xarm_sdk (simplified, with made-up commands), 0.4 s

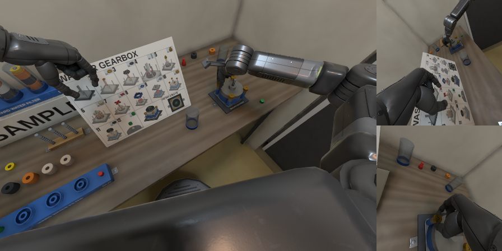R 531 -261 89, 0 0 -100, 98 -22 0, 6, tips 8 33 123, 17 63 125, 6 45 63, -10 43 56, -22 42 51. L 379 189 302, 0 0 -100, -59 81 0, 21, tips 15 -21 125, 15 -72 126, 6 -43 74, -10 -40 66, -21 -39 60. Base. Head -12 59. Camera 71 -13 568, 48 -11 -87, -21 -98 1
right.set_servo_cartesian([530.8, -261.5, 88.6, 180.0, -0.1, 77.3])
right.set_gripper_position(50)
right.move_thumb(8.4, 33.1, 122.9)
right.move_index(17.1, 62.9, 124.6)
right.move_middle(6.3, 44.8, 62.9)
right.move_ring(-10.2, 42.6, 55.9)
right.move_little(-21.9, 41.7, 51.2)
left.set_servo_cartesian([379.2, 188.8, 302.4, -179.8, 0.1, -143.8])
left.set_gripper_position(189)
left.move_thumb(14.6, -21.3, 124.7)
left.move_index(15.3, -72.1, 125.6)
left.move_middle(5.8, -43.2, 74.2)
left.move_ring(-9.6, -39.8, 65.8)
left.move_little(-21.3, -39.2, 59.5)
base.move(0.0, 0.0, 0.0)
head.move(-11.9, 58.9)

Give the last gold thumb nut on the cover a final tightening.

right.set_servo_cartesian([531.2, -263.1, 89.4, 180.0, -0.1, 71.3])
right.set_gripper_position(0)
right.move_thumb(24.8, 73.2, 99.8)
right.move_index(23.7, 22.7, 100.9)
right.move_middle(6.3, 44.8, 62.8)
right.move_ring(-10.4, 42.2, 56.3)
right.move_little(-21.2, 40.8, 52.0)
left.set_servo_cartesian([378.9, 188.6, 302.5, -179.8, 0.1, -143.8])
left.move_thumb(14.7, -21.1, 124.7)
left.move_index(15.2, -71.9, 125.5)
left.move_middle(5.7, -43.3, 74.4)
left.move_little(-21.1, -39.2, 60.1)
base.move(0.0, -0.1, 0.0)
